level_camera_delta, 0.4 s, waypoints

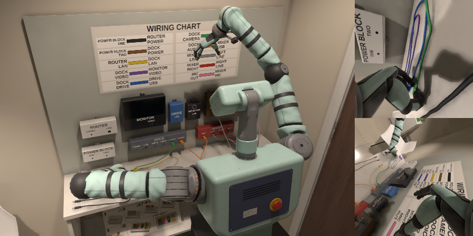R 139 316 1160, 12 85 52, -98 19 -7, 81, tips 13 -10 103, 18 89 104, 3 90 105. L -384 921 927, -50 83 -27, 52 4 -85, 5, tips 14 -27 90, 15 -52 91, 5 -37 62. Base. Camera 921, 0 48 88, 100 -1 0

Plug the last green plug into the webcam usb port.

R499500500500500500500t500500500i500500500 L500503499500500500499t501501500i500505499m500500500
